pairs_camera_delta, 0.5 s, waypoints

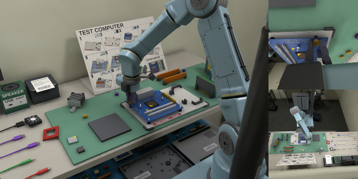R -8 45 1066, 2 86 50, -67 -36 65, 16. Base. Camera 625, -2 -86 -50

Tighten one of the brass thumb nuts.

position x=-9 y=+1 z=-2 rotation rx=+1.3 ry=+56.1 rz=+32.8 grip=-7
